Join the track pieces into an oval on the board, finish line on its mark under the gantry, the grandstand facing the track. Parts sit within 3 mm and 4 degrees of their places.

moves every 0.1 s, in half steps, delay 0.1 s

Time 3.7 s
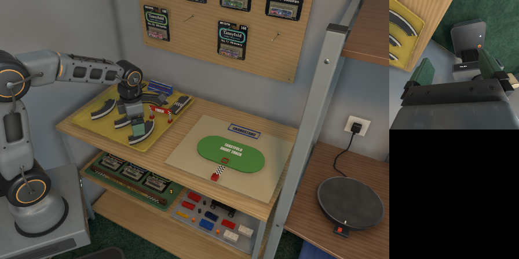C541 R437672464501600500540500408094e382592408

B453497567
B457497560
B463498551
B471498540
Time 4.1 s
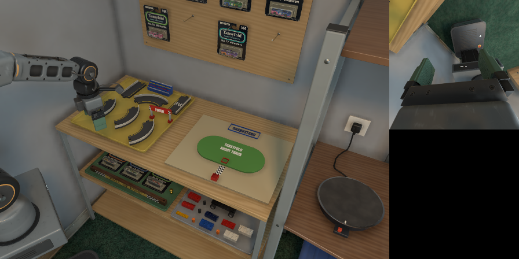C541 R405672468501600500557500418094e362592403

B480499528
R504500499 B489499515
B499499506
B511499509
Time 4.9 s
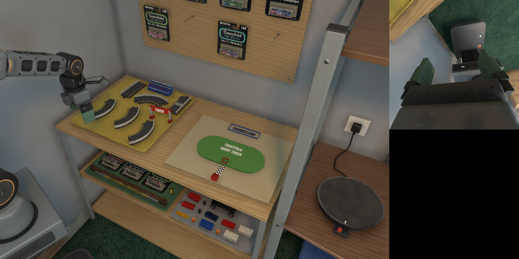C541 R400672482501600500568500426094e365592411

B559503558
B562503559
R500502502 B563503558
B560503556
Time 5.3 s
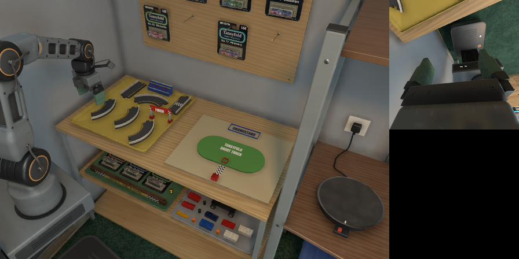C541 R401673513500600500580500441094e379592434

B554503552
B547503544
B537502534
R500498498 B526502522
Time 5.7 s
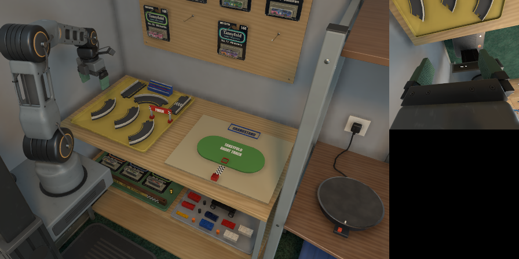C541 R399673531500600500587500450094e387592453

B513501510
R501498496
hold
hold
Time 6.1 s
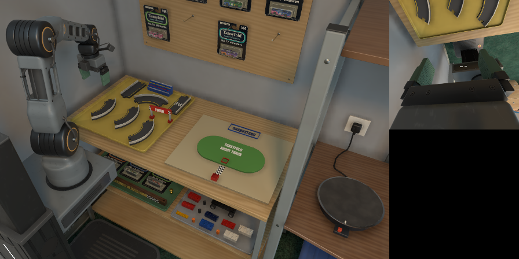C541 R398672533500600500588500452094e388592456

hold
hold
B500500500
B505500499
B517500496
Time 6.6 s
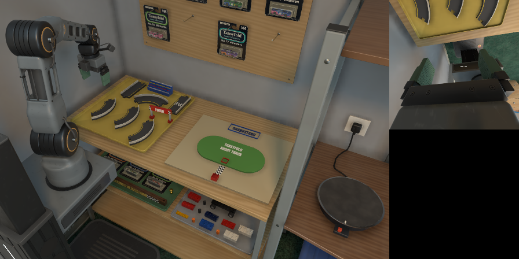C541 R399672534500600500588500452094e389592456

B529500492
B532500489
B523500491
hold
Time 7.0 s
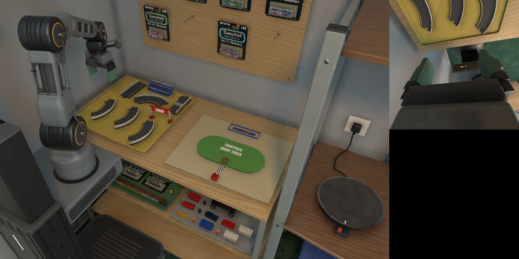C541 R406673544500600500587500450094e395592466

hold
hold
hold
hold
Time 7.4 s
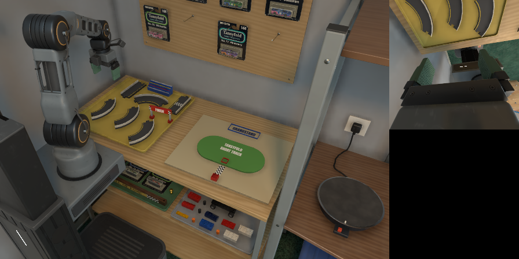C541 R407672544500600500586500450094e395592466

hold
hold
hold
R521500507500500500460
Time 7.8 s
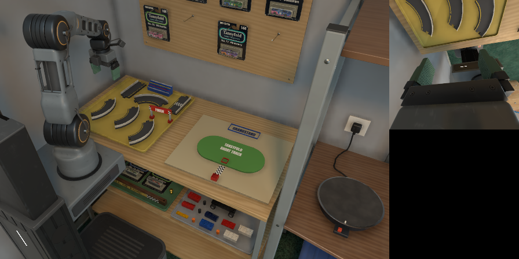C541 R407672544500600500587500450094e395592466

R543500516500500500460
R568500526500500500460
R587500532
R604502538500500500460
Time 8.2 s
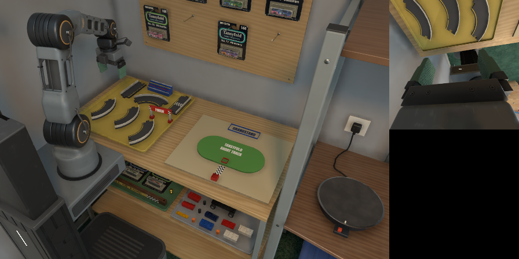C541 R418672548500600500587500450082e399594473

R614502541500500500460
R618502541500500500460
R617504543500500498460
R615516543500500498464
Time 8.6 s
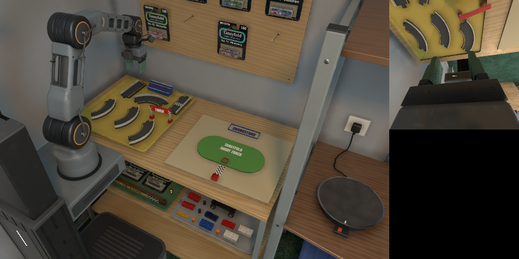C541 R443673557499600500587500450046e410601486

R612532540
R604554538
R593574534
R574594527
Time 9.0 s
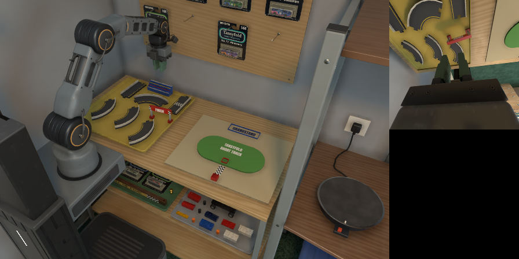C541 R467681566500600500587500450015e424614499

R559606522
R542616516
R530620511
R519616508
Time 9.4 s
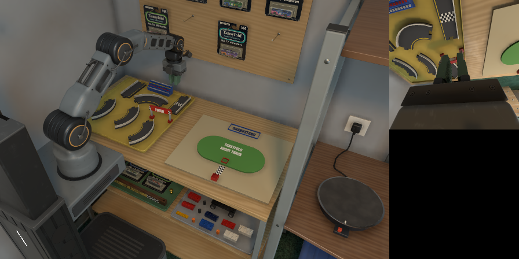C541 R479705570500600499587500450015e433629507

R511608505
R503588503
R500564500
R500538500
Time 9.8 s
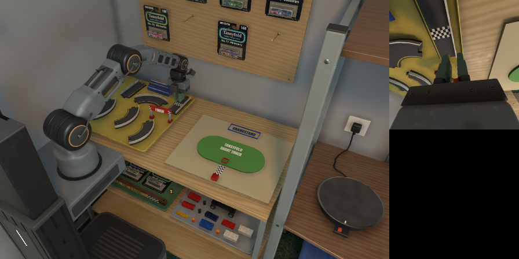C541 R481728571500600500587500450015e436640511

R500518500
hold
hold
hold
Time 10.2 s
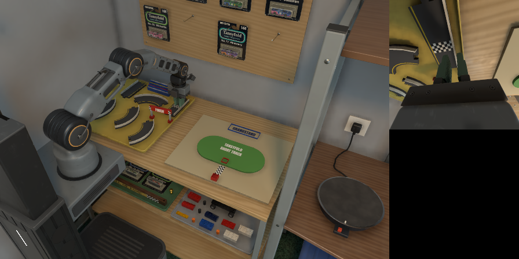C541 R481730571500600500587500450015e436641511

R494494490
R488490479
R486492470
R487500468
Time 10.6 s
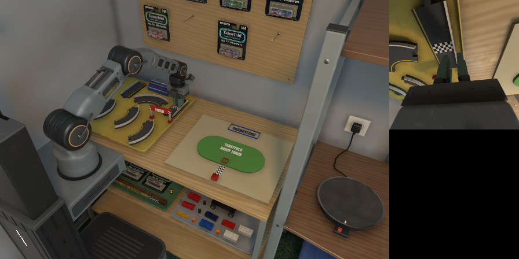C541 R479729568500600500587500450015e435636509

R490504481
R497504495
R500504500
hold
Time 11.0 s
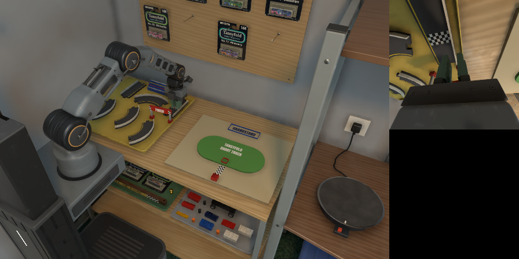C541 R478730565500600500587500450015e435634508

hold
hold
R500514500
R499528498
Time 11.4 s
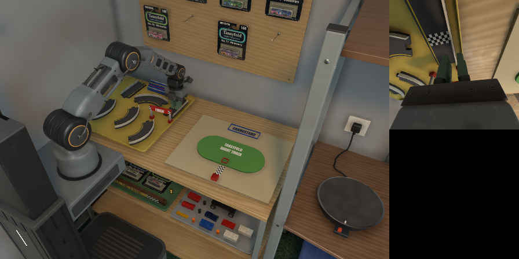C541 R478731565500600500587500450015e435635509

R499530498
R500526500
R500520500
R500514500
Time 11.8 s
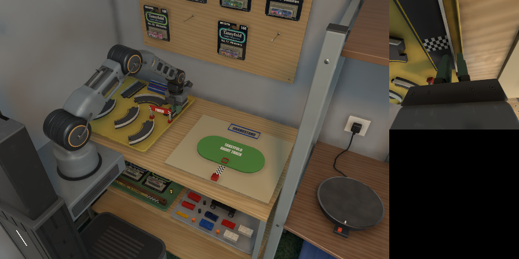C541 R478737565500600500587500450015e436638510

R500508500
hold
hold
R500498500500500500495
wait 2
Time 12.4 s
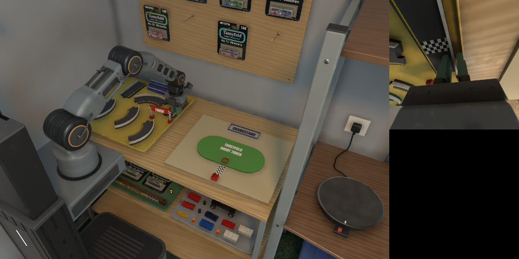C541 R478738565500600500587500450015e436639510

hold
R500500498500500500497
hold
R500500500500500500497
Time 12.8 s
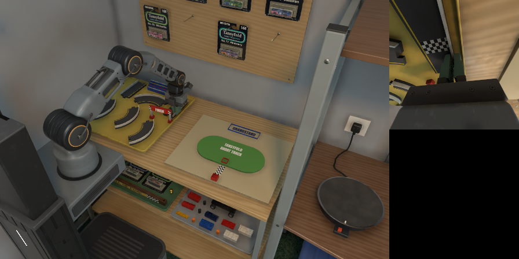C541 R478738564500600500587500450004e436639510

hold
hold
R500492500
R500484500
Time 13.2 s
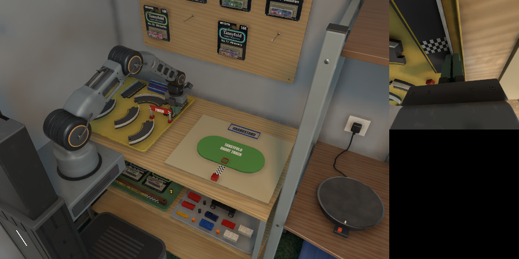C541 R478738564500600500587500450002e436638510

R500474500500500500504
R500468500
R500468500
R500474500
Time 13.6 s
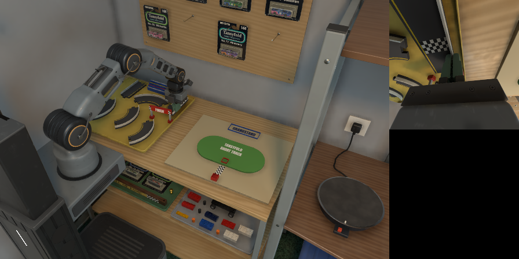C541 R478732564500600500587500450002e435635508

R500484500
hold
hold
hold
hold
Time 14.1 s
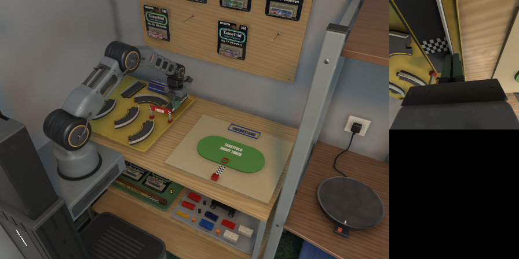C541 R478729564500600500587500450002e435633508

R513500487502510500500
R528500469502522500500
R541498448500532500500
R551498432500540500500
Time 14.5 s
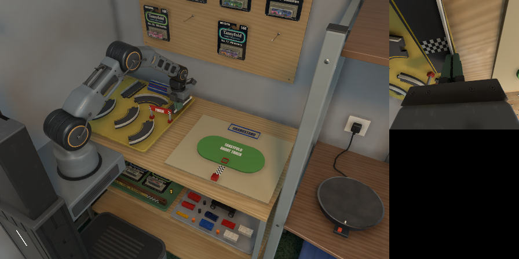C541 R485729556500600500576500435002e438632505

R558500417500546500500
R560500407500548500500
R557498402500548500500
R552500401498548500500
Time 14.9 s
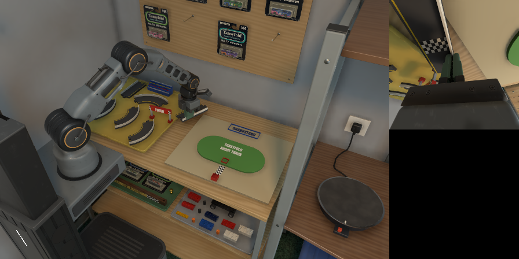C541 R496729538500600501551501414002e444628495

R548500398498546500500
R543500395500544500500
R537498394500546500500
R533498393498546500500
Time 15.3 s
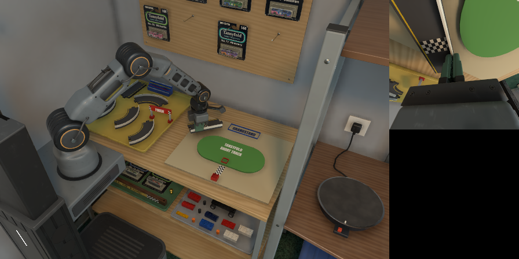C541 R506729515500600501518501402002e450625483

R529500392498544500500
R525500391500544500500
R520500388500546500500
R513500388498544500500
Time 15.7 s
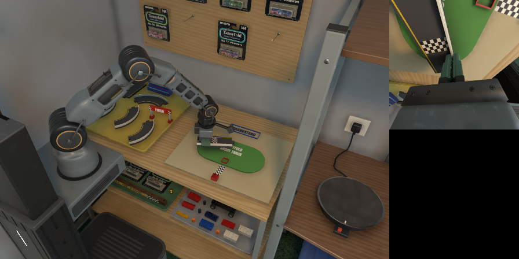C541 R511729490500600501483501401002e453622471

R508500393498542500500
R504502404500540500500
R502510431500530500500
R501518459498518500500
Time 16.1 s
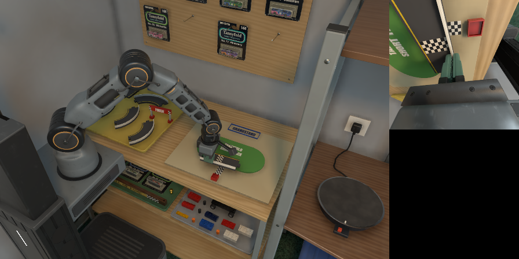C541 R513730470500600501455501411002e454620461

R500518482498508500500
R499512496
hold
hold
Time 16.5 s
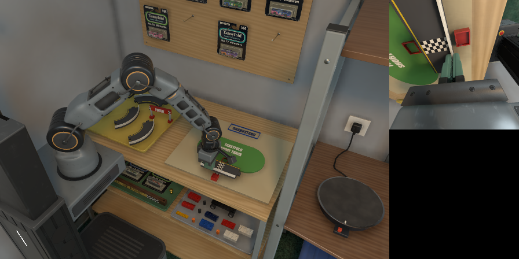C541 R513733467500600500452500412002e455622460

hold
R500502500
hold
R500502500
R500502500
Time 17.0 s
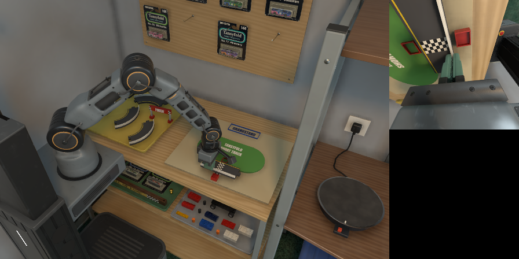C541 R513734467500600500452500412002e455622460

R500506500
R500510500
R500512500
R500512500
